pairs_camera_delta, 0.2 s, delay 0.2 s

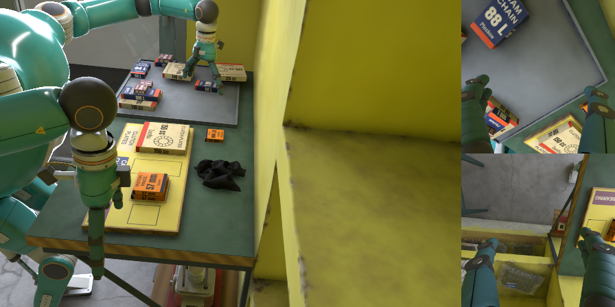R -205 129 641, -9 82 57, -11 -57 81, 126, tips 0 -75 146, 12 74 147, -12 74 147. L -92 -236 1314, -9 82 57, 71 45 -54, 126, tips 0 83 141, 12 -82 142, -12 -82 141. Base. Camera 654, 9 -82 -57

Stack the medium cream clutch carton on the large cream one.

R: position x=+0 y=+0 z=+0 index index_x=+0 index_y=+0 index_z=+0 middle middle_x=+0 middle_y=+0 middle_z=+0 | L: position x=+36 y=-53 z=+76 rotation rx=-1.1 ry=+13.3 rz=+9.1 thumb thumb_x=+0 thumb_y=+0 thumb_z=+0 index index_x=+0 index_y=+0 index_z=+0 middle middle_x=+0 middle_y=+0 middle_z=+0
